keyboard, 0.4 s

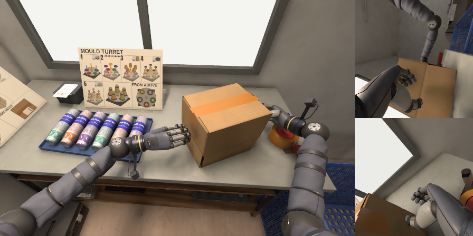R 326 491 519, -89 27 37, 43 21 88, 42, tips 15 18 124, 21 76 126, 4 75 126, -12 76 122, -27 78 109. L 16 499 379, 72 39 57, -66 63 41, 45, tips 15 -16 124, 21 -76 125, 4 -77 125, -12 -77 121, -28 -79 109. Base. Head 4 46. Camera 1391, 0 72 70, 100 0 0

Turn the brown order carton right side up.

L> x15 thumb 0 -4 0 index 0 7 0 middle 0 5 0 ring 0 6 0 little 0 8 0
